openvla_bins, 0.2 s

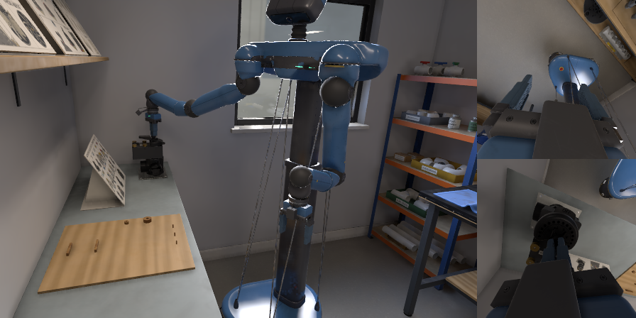R -506 -152 1859, -4 95 30, 76 22 -61, 8. L 203 273 1124, -4 95 30, -74 -23 64, 94. Base. Camera 1541, 4 -95 -30

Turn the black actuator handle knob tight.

128 125 127 126 172 142 24 128 128 128 128 128 128 255 128 128 128
